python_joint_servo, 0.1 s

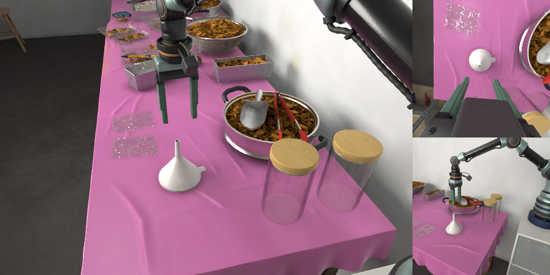R joints -21 55 60 65 16, 510 198 212, 0 0 -100, 9 -100 0, 56. Camera -61 269 582, 78 -18 -60, -23 -97 0
arm.servo_j([-0.371, 0.963, 1.054, 1.129, 0.280])
arm.gripper.move(0.056)

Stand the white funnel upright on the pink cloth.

finish()
